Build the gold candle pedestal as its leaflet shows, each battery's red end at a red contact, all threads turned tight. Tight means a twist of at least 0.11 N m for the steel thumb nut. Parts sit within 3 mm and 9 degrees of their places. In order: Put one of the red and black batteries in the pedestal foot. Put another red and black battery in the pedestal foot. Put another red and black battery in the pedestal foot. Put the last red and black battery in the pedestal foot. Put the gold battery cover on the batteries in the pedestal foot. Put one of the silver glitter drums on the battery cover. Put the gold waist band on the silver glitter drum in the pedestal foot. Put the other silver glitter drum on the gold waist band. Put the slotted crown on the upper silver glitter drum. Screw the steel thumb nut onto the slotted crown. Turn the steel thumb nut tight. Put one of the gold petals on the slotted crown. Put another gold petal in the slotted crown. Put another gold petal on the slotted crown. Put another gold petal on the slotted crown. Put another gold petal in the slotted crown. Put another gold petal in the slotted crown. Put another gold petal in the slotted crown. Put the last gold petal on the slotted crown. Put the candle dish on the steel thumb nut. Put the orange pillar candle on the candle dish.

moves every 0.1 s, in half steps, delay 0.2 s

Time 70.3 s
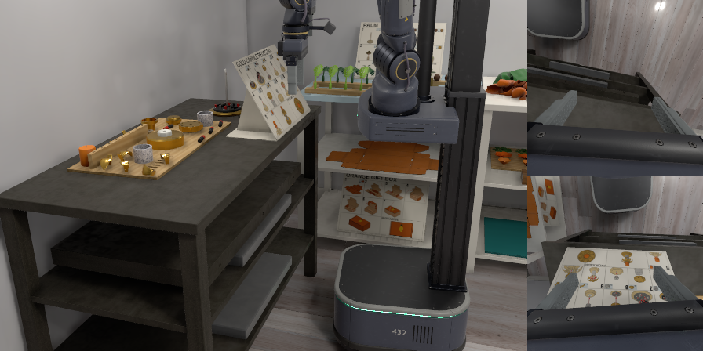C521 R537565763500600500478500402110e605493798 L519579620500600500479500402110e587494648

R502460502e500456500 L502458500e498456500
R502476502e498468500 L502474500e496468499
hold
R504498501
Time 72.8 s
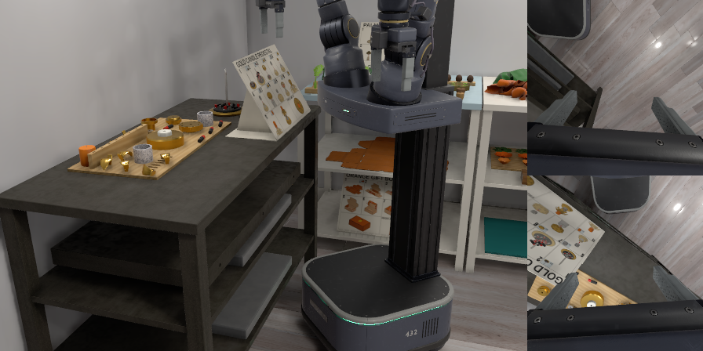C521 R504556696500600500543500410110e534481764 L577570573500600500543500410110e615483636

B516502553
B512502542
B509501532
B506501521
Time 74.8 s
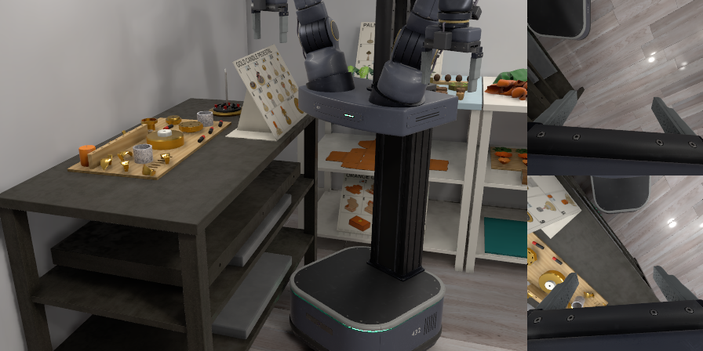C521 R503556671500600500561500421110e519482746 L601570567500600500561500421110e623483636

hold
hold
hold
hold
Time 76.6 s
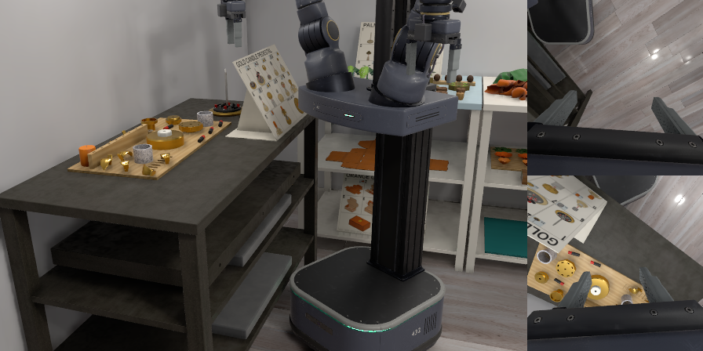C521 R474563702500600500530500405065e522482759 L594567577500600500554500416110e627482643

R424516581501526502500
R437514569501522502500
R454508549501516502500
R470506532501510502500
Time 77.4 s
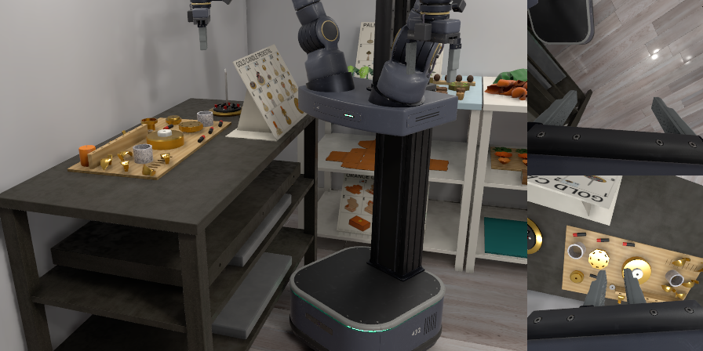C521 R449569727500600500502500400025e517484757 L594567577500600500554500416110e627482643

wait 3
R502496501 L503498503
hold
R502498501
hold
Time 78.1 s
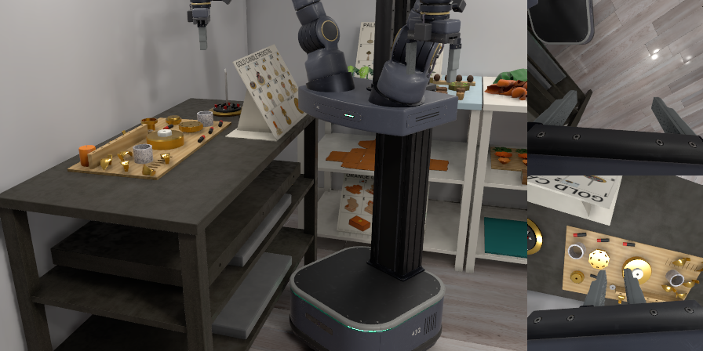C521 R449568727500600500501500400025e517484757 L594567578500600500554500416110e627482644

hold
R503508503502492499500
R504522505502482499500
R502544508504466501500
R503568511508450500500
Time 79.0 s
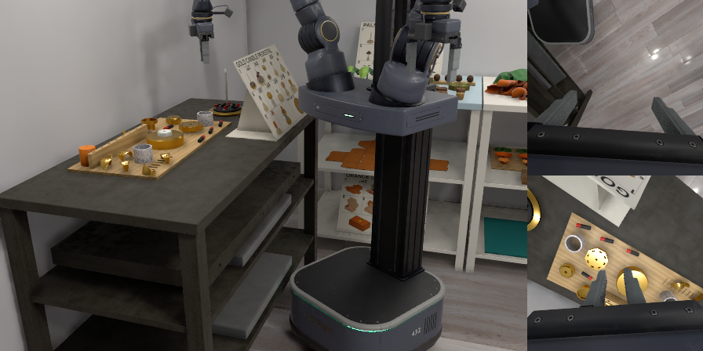C521 R450582729500600505536505407025e512485754 L594567578500600500554500416110e627482644

R503622518512412490500
R503618516511414488500
R502604514509424489500
R502586512507438489500
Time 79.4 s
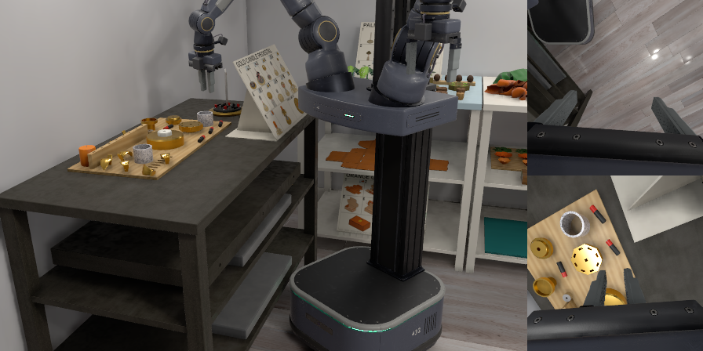C521 R450608733501599514584507446025e497492748 L594567578500600500554500416110e627482644

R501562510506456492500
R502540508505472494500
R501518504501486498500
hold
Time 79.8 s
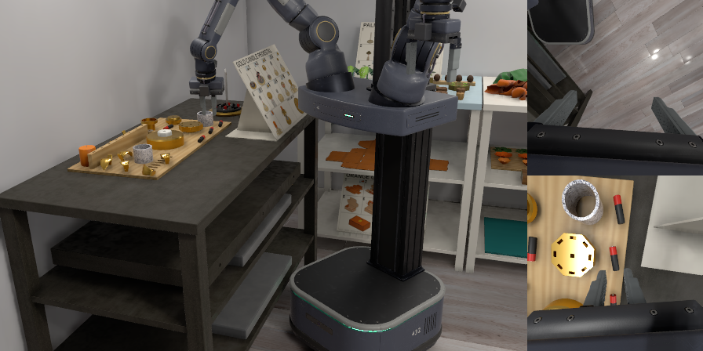C521 R450627735501598521600501490025e485503743 L594567578500600500554500416110e627482644

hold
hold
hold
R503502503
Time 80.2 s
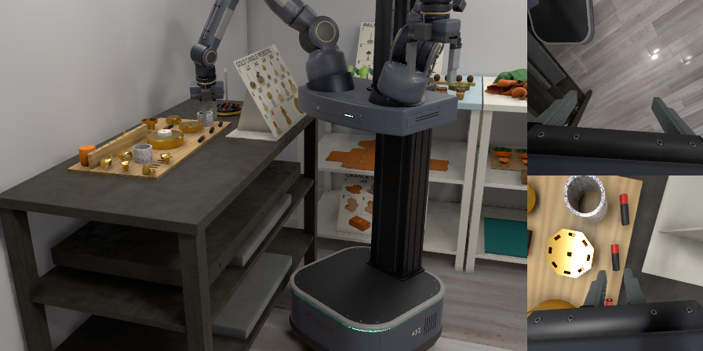C521 R450630736501598522600500497025e483504742 L594567578500600500554500416110e627482644

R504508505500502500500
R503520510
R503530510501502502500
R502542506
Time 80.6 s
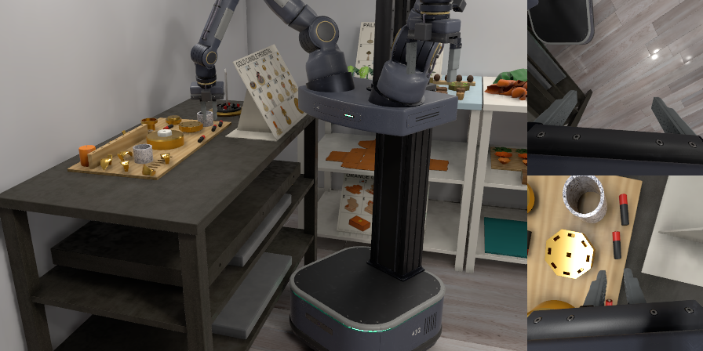C521 R450631736501598522600500496025e482505742 L594567578500600500554500416110e627482644

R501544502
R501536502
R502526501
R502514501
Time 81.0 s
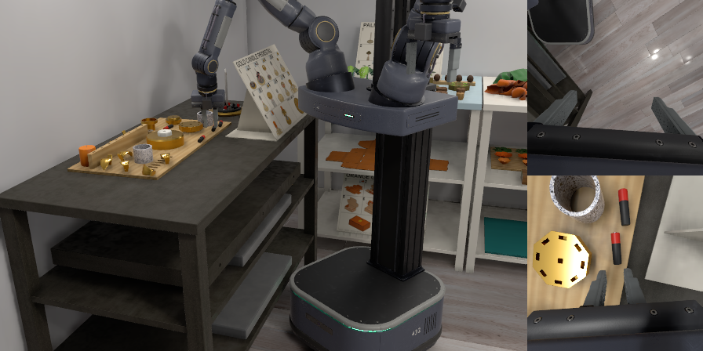C521 R450638737501598522600500495025e479510739 L594567578500600500554500416110e627482644

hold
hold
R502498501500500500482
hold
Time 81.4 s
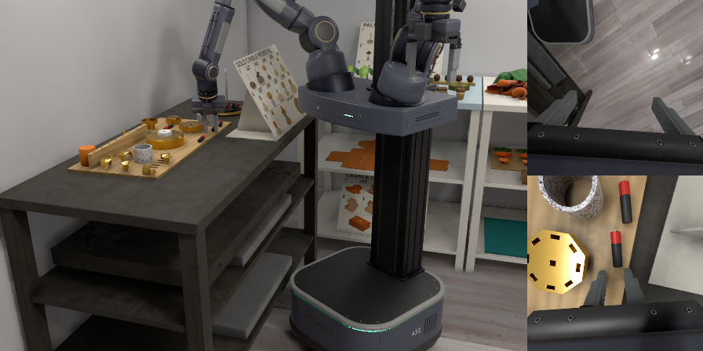C521 R450642737501598522600501495025e477513738 L594567578500600500554500416110e627482644

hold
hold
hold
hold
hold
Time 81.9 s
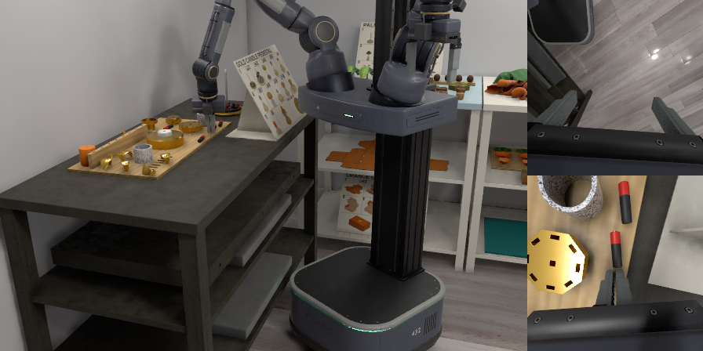C521 R450642737501598522600500495003e477512738 L594567578500600500554500416110e627482644

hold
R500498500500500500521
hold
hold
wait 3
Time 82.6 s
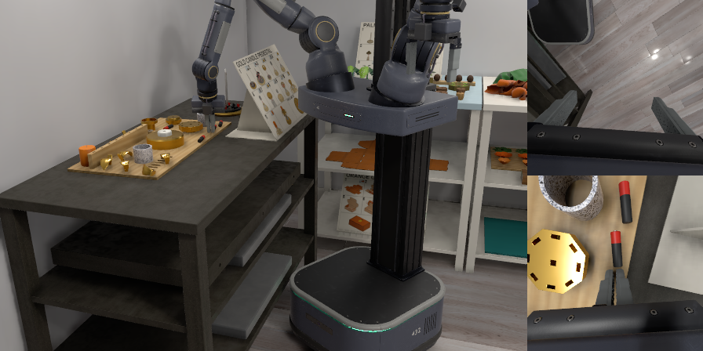C521 R450642737501598522600500495003e477512738 L594567578500600500554500416110e627482644

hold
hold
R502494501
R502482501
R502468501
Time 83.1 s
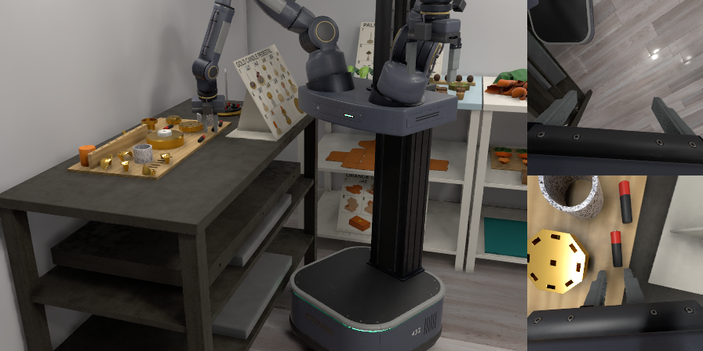C521 R450642737501598522600500495024e477512738 L594567578500600500554500416110e627482644

R502456501
R502454501
R500462500
R500476500
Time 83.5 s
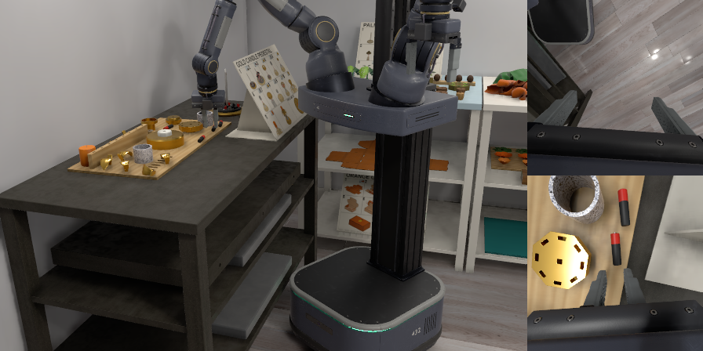C521 R450636737501598522600500495024e480508740 L594567578500600500554500416110e627482644

hold
R502496501
hold
hold
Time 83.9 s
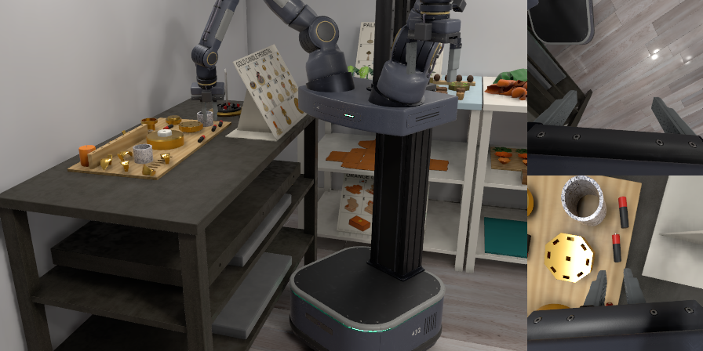C521 R450631737501598522600500495024e483505742 L594567578500600500554500416110e627482644

R497494489500502500500
R493488471500504500500
R485482444500508500500
R480482420500512500500
R477490409500514500500
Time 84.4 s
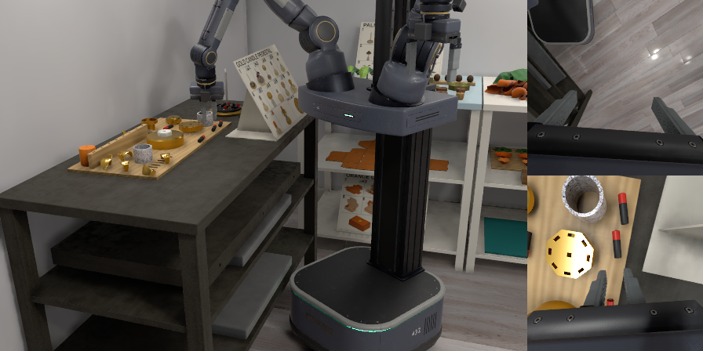C521 R450630734501598522600500494024e483505741 L594567578500600500554500416110e627482644

R477500411500514500500
R483508430498510501500
R491512455498506501500
R497508482
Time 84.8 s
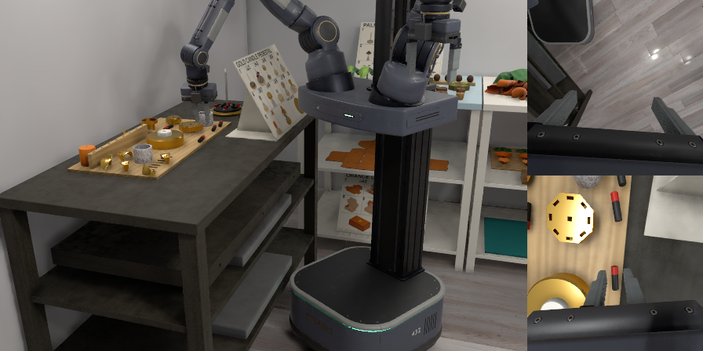C521 R445628717503597522599500484024e481508732 L594567578500600500554500416110e627482644

R498502494500502500500
hold
hold
hold
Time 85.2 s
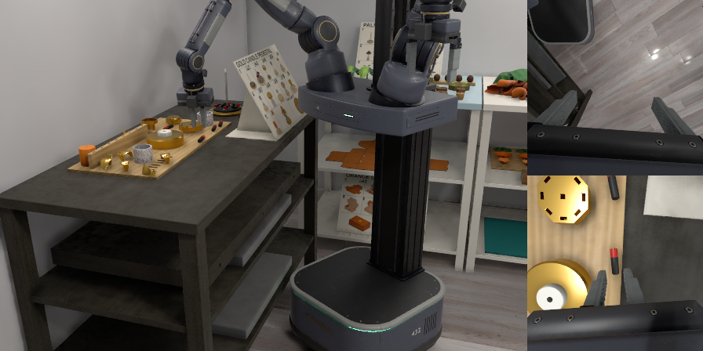C521 R443630711504598521598500481024e480511728 L594567578500600500554500416110e627482644

hold
R501500504
hold
hold
R501498502
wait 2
R501510502
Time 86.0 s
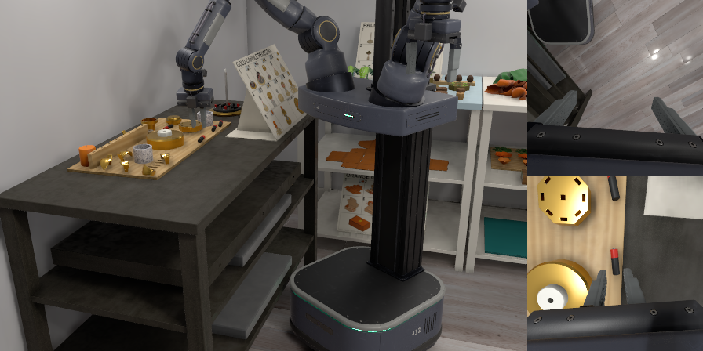C521 R443630711504598521598500481024e479511728 L594567578500600500554500416110e627482644

R500524500
R500542500
R502550499
R502546501
R502534501
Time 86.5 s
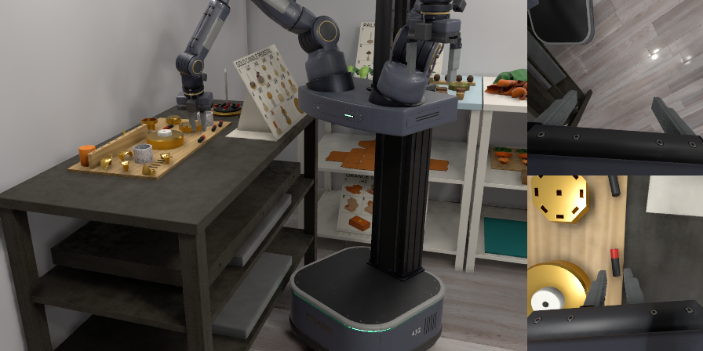C521 R443635711504598521598500481024e477514727 L594567578500600500554500416110e627482644

R502518501
hold
hold
R500498500500500500483
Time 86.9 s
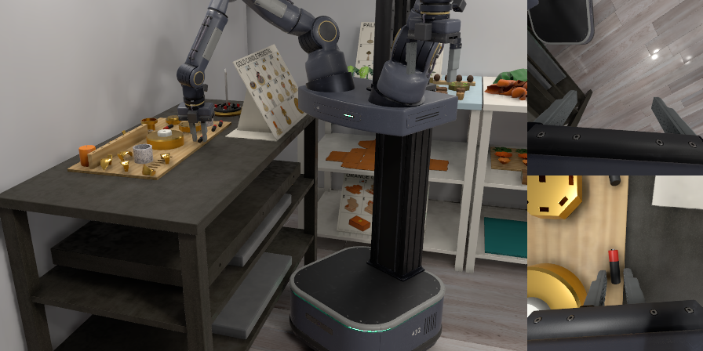C521 R443642711504598522598500481024e475519725 L594567578500600500554500416110e627482644

hold
hold
hold
hold
hold
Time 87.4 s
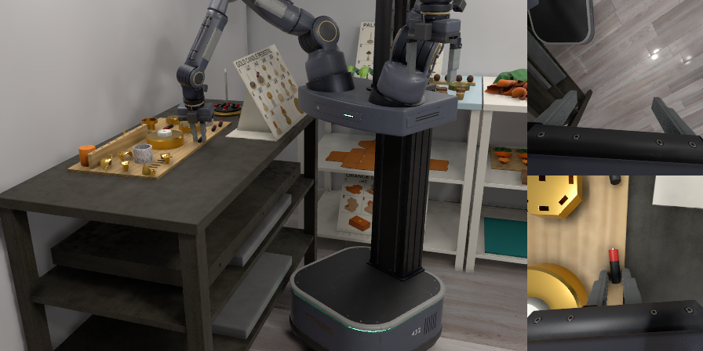C521 R443642711504598522598500481013e475519725 L594567578500600500554500416110e627482644

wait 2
R501490502
R502478506
R505466517500502500500
R510456534500504500500
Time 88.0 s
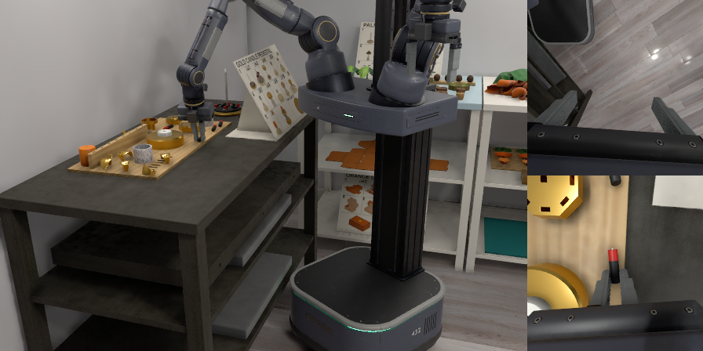C521 R443641711504598522598500481013e475519725 L594567578500600500554500416110e627482644

R514446561500508500500
R519444582500510500500
R523444604500514500500
R526448613499514498500
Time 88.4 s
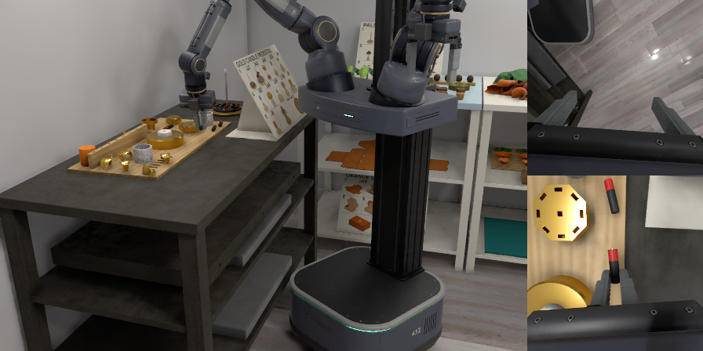C521 R445631720505598521597500477013e479511731 L594567578500600500554500416110e627482644

R528448619501514498500
R528450619502514499500
R528448621502516499500
R527448617500516500500
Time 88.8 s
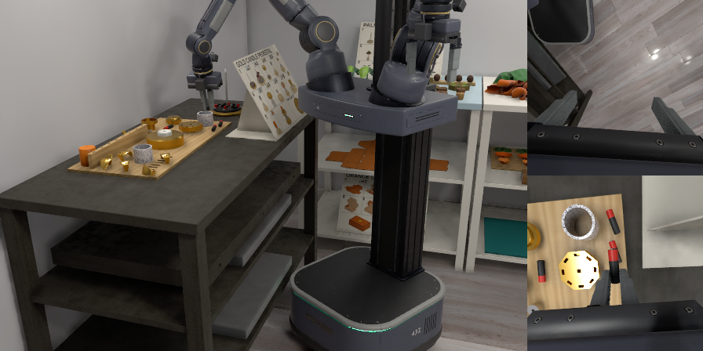C521 R451619746507598521594500466013e490498749 L594567578500600500554500416110e627482644

R527448617500514500500
R528448621500514500500
R528448621502516499500
R528450619502516499500
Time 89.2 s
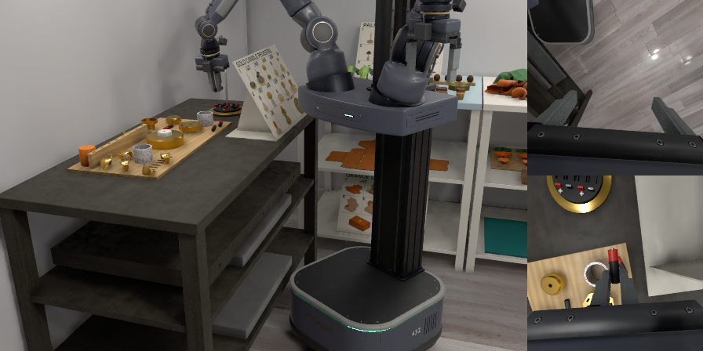C521 R456610768509598520591500458013e499493758 L594567578500600500554500416110e627482644

R527454617500514500500
R526462615500514500500
R524478601502514499500
R520492588502512499500
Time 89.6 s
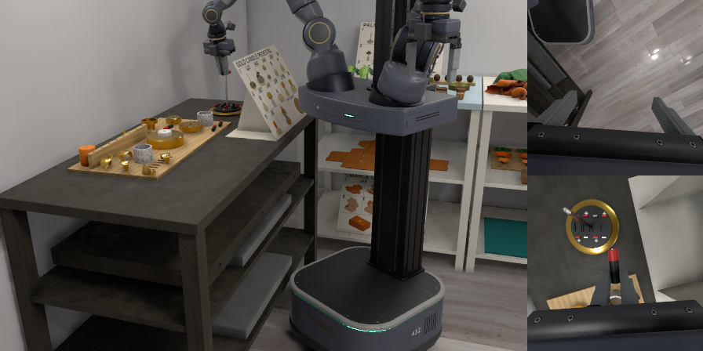C521 R461600793511598518585500448013e508489765 L594567578500600500554500416110e627482644

R515504564500508500500
R510510541500504500500
R506508519
hold
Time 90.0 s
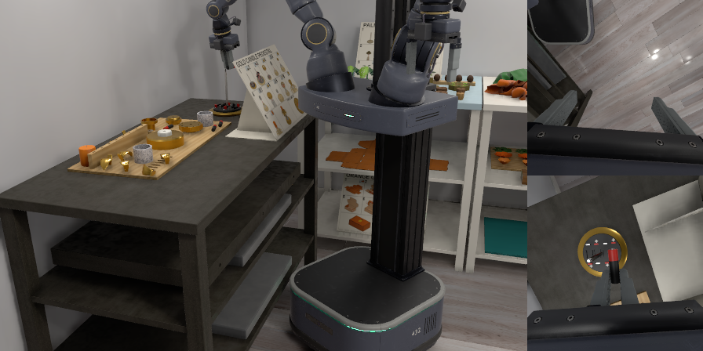C521 R465599809513598517581499442013e508490768 L594567578500600500554500416110e627482644

hold
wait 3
R501500498
hold
hold
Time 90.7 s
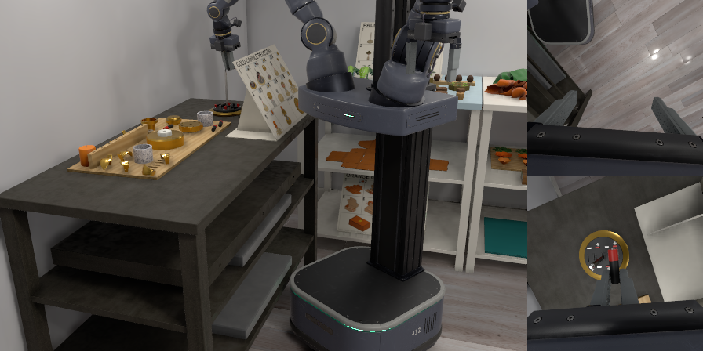C521 R465600810513598518581500442013e507491769 L594567578500600500554500416110e627482644

hold
R499510496
R495526491
R489550485
R486568481
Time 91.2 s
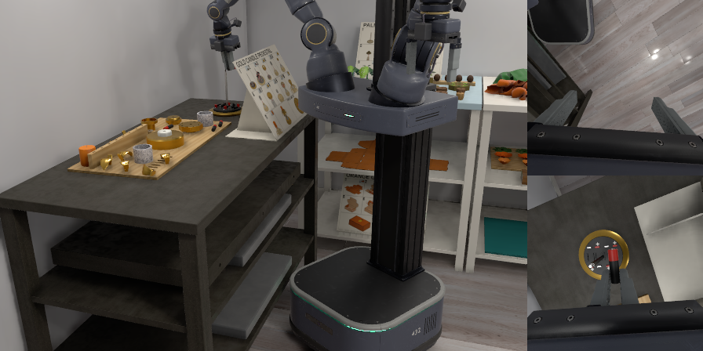C521 R465601810513598518581500442013e507491768 L594567578500600500554500416110e627482644

R491588484500502500500
R498596494
R509594508
R513580517
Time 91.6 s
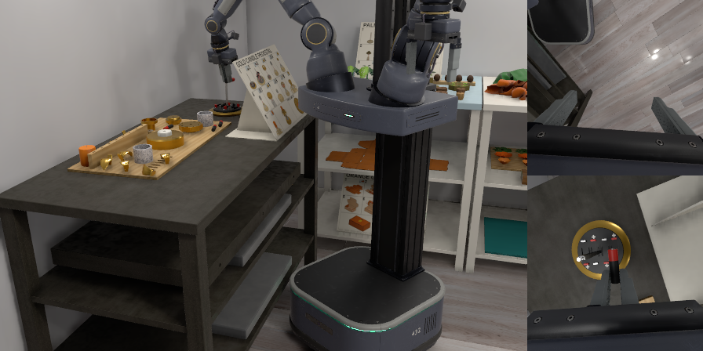C521 R462614806514597518581500441013e497497769 L594567578500600500554500416110e627482644

R514556519
R512534513
R509516508
hold
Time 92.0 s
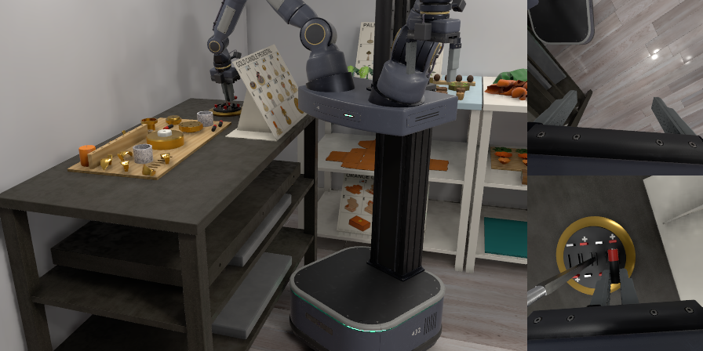C521 R464632809514597518581499441013e488507773 L594567578500600500554500416110e627482644

hold
hold
hold
R502500501
R502504501
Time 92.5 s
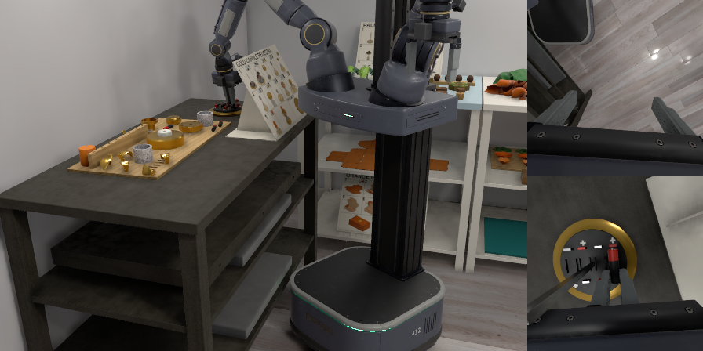C521 R465634810513597518581500441013e487509774 L594567578500600500554500416110e627482644

R502508501
R500512500
R500514500
R502514499
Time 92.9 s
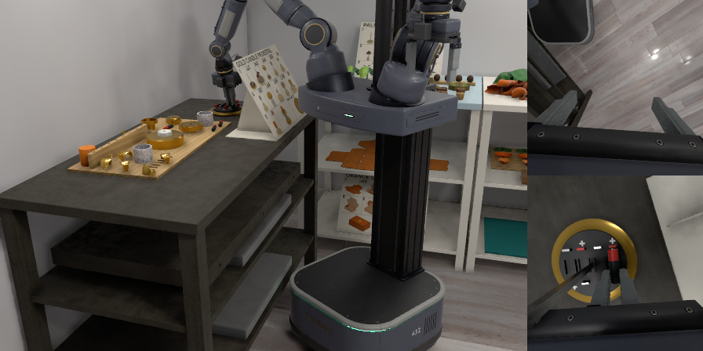C521 R465635810513597518581500441013e487510774 L594567578500600500554500416110e627482644

R502512501
R502508501
hold
hold
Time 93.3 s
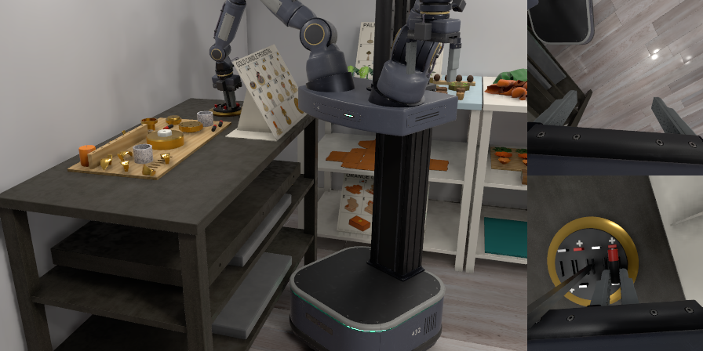C521 R465638810513597518581500441013e485512775 L594567578500600500554500416110e627482644

hold
R500498500500500500510
R500498500500500500507
R502500499
hold
R502494499
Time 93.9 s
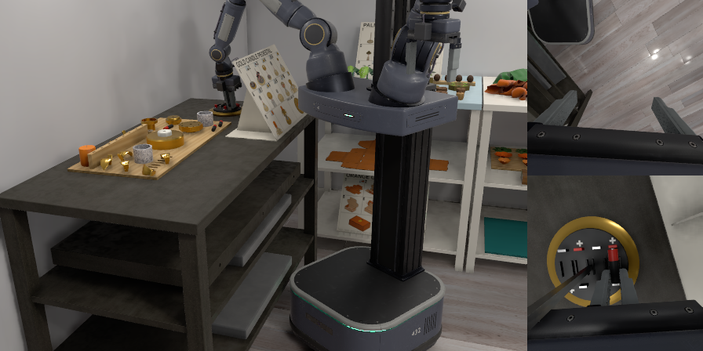C521 R465638810514597518581500441016e485512775 L594567578500600500554500416110e627482644

R502484499
R496476493
R484468482500498500500
R466466462500496500500
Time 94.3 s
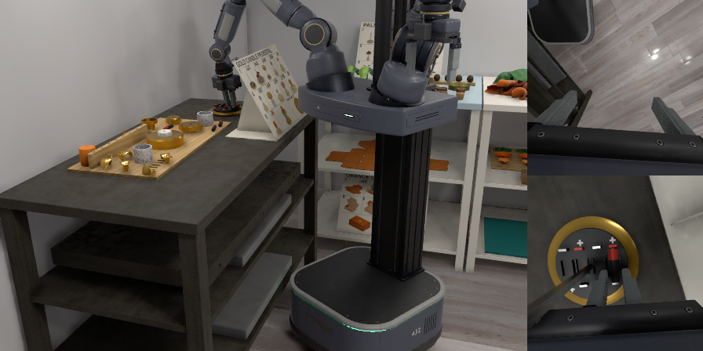C521 R465637810513597518581500441020e485511774 L594567578500600500554500416110e627482644

R447468443500494500500
R431476425500494500500
R418482410500492500500
R415488405500490500500
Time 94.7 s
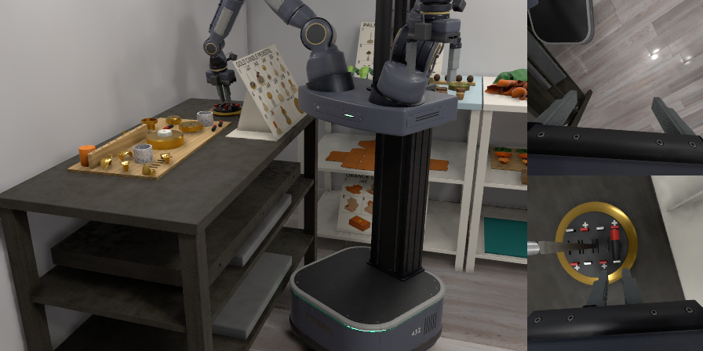C521 R458631803513597518582500443020e486508769 L594567578500600500554500416110e627482644

R412488403498490501500
R410488402498490501500
R412488403501492502500
R415490406501492502500
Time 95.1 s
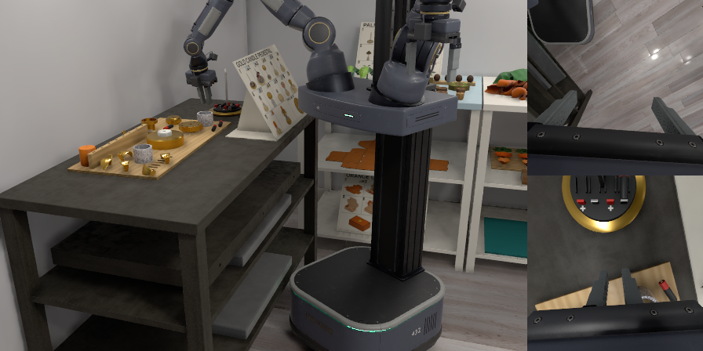C521 R440628783512598519586499448020e481510760 L594567578500600500554500416110e627482644

R413494405500490500500
R419500412500490500500
R431508423501492502500
R446514439499494502500
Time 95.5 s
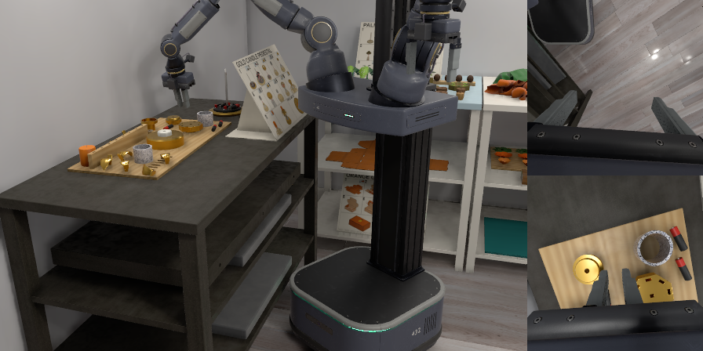C521 R421626763511597520589500454020e474517750 L594567578500600500554500416110e627482644

R463516461
R480512481500498500500
hold
hold
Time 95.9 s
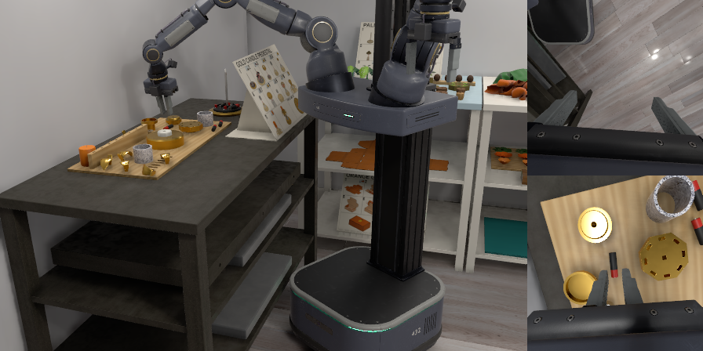C521 R409629750509598520591500458020e468528742 L594567578500600500554500416110e627482644

R502498501
hold
hold
hold
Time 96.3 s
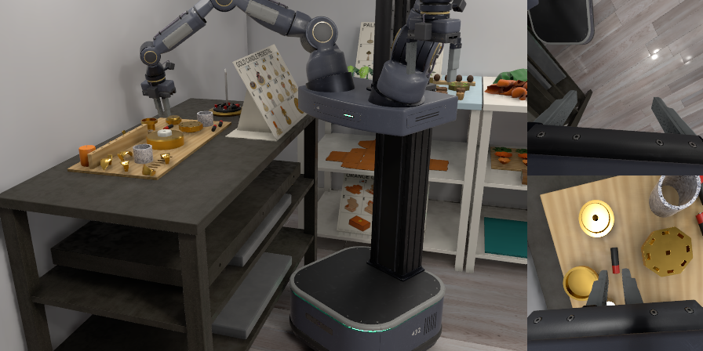C521 R408630749509597520591500458020e468528742 L594567578500600500554500416110e627482644

R502498501
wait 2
R502500501
R502504501
R502510501
R502510499
R502510499
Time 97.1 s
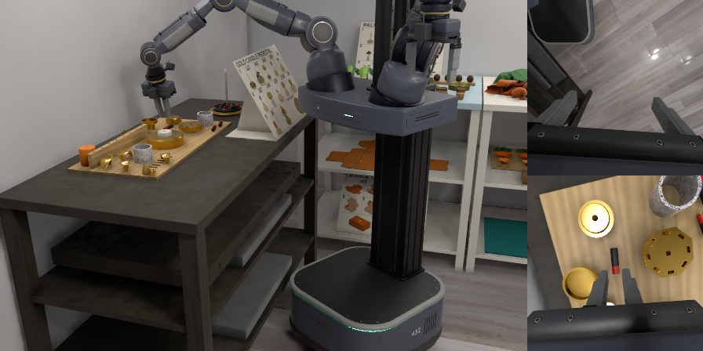C521 R409630749509597520591500458020e468528742 L594567578500600500554500416110e627482644

R502510499
R502512501
R501510502
R501510502
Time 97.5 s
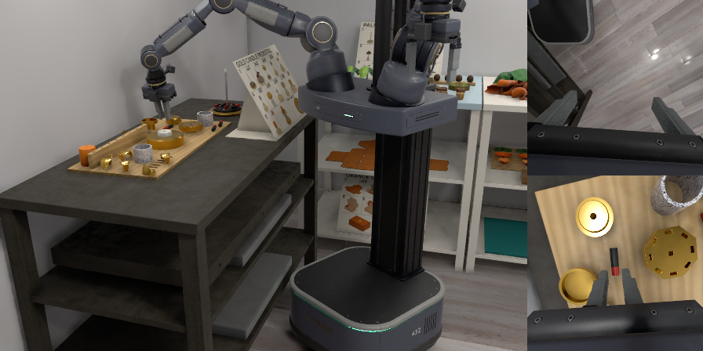C521 R409633749509597520591500458020e467530742 L594567578500600500554500416110e627482644

R502510499
R502510499
R502510499
R502510501
